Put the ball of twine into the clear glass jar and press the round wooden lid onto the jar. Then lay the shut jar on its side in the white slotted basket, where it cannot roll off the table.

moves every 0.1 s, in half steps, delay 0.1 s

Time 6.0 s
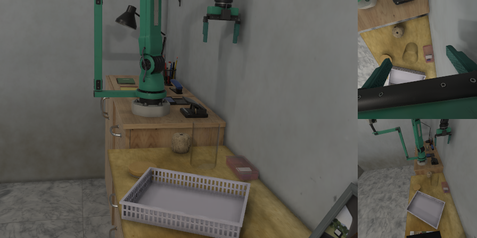C516 R542528627500600500597500524110

hold
R494516498
R484540496500500500494
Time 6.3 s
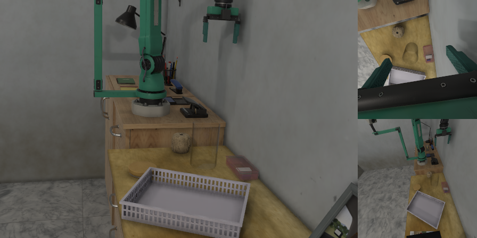C516 R542528627500600500597500524110

R471570493500496500500
R459596490500490500496
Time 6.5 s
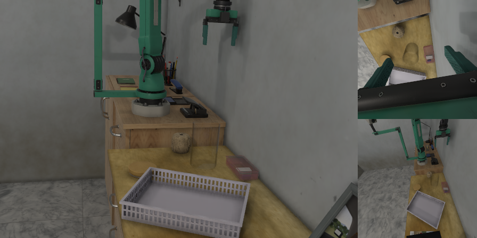C516 R540532626500600500597500524104

R451614487500484500500
R449624489500482500500
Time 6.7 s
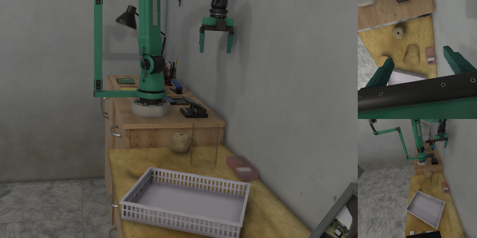C516 R537540625500600500596500527100

R449626489500480500500
R449626489500480500500
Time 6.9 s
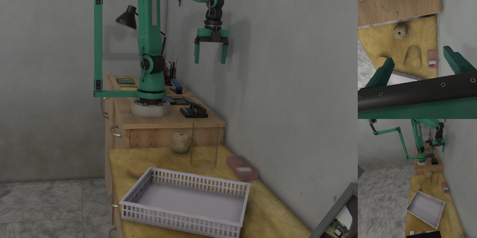C516 R532551624500600500595500532100

R450626489500480500500
R450628489500480500500
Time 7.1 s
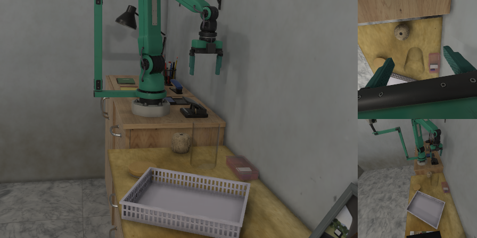C516 R528562623500600500593500538100

R450628489500482500500
R453628488500482500500
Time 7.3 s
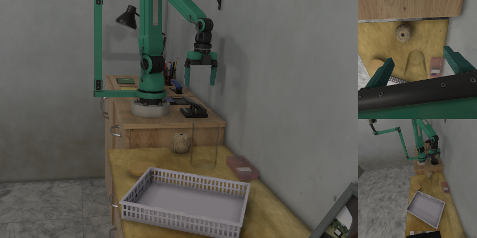C516 R524573622500600500590500543100

R455628489500482500500
R457628490500480500500
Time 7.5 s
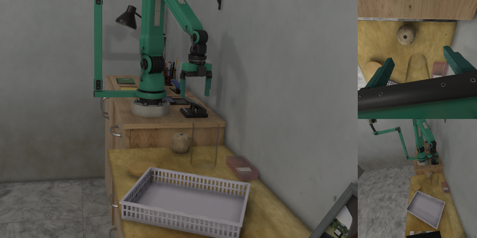C516 R520584621500600500588500548100

R458626492498482499500
R462624492498484499500
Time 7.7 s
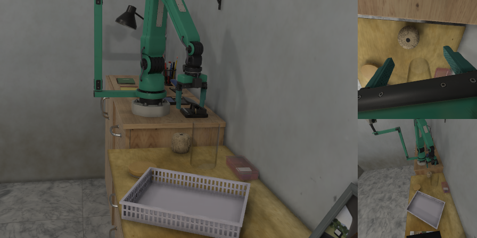C516 R516595620500600501585500553100

R471608493
R481588495500496500500
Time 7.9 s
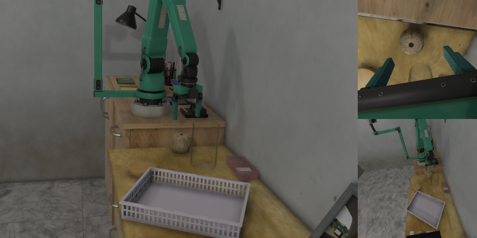C516 R513605620500600500582500557100

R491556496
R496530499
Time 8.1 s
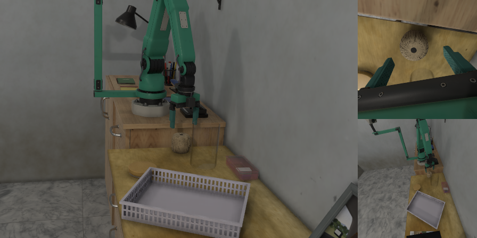C516 R511613619500600500582500557100

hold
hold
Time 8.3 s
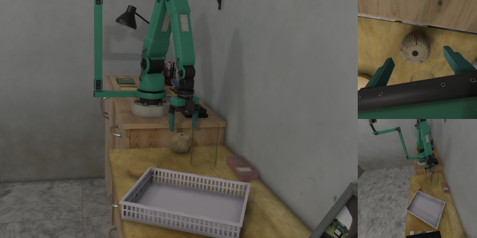C516 R511615619500600500582500557100

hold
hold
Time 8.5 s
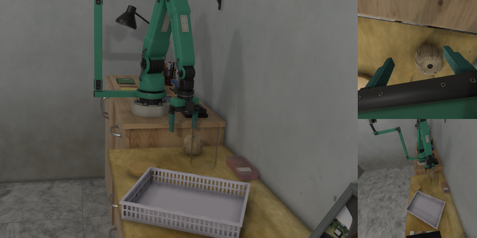C516 R511615619500600500582500557100

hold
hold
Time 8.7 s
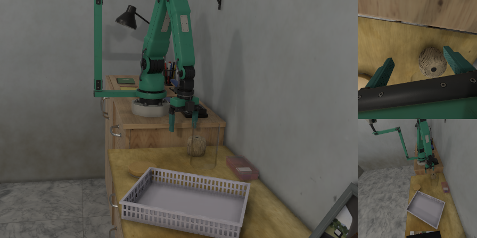C516 R511615619500600500582500557100

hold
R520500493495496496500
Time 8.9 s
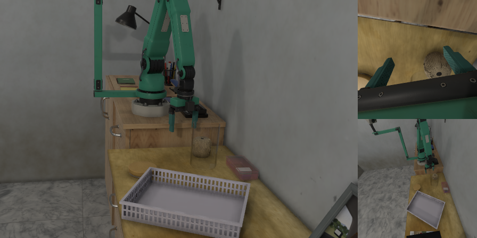C516 R511615619500600500582500557100

R543500482488490491497
R572502468482484486500
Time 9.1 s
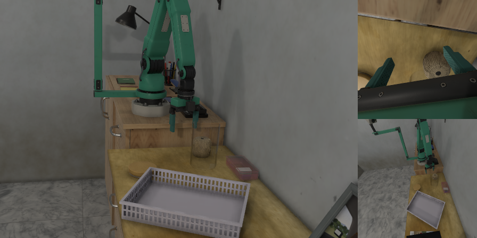C516 R513615618501600499581500558100

R588504461477482482500
R586520461479484483500
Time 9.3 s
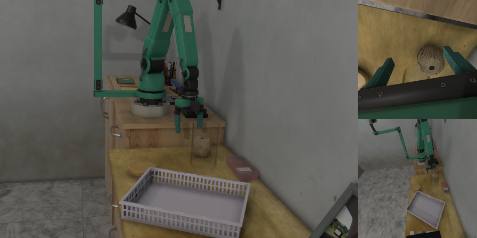C516 R519615616505600493578500562100

R573536466482488485500
R548548476
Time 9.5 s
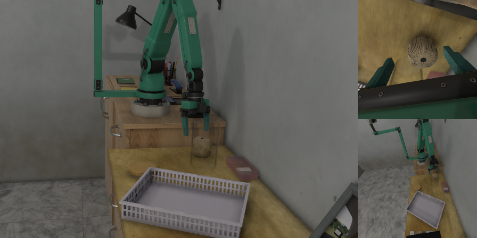C516 R526617612511599488575500566099

R527546485
R513532494
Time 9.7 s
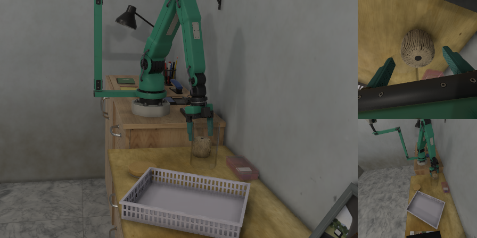C516 R530621610514598485574500567097

R505516498
hold
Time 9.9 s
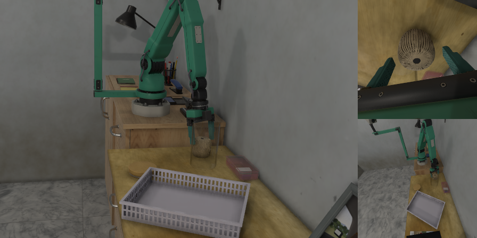C516 R531624609514598485574500567097

R500502500500500500466
hold
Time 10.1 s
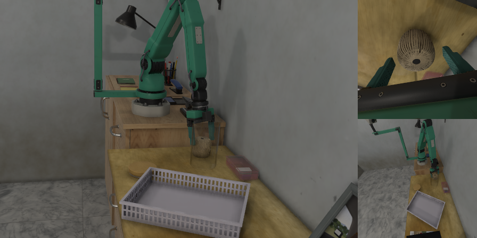C516 R531624609514598485574500567097

hold
hold
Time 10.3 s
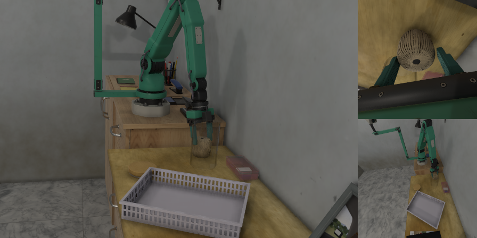C516 R531624609514598485574500567070

hold
hold
R500500500500500500491
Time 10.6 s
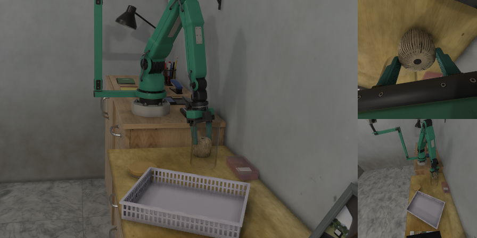C516 R531624609514598485574500567069

hold
hold
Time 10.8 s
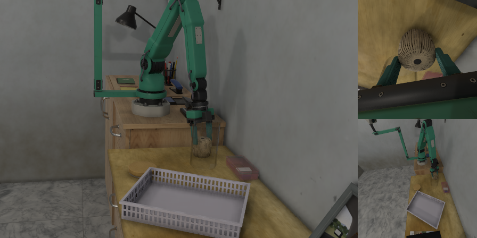C516 R531624609514598485574500567069

hold
hold
R501500498
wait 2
R500472500
R500440500
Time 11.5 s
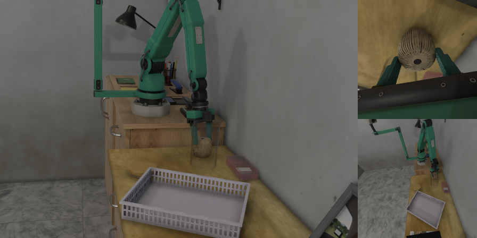C516 R531624609514598485574500567069

R500404500
R500380500
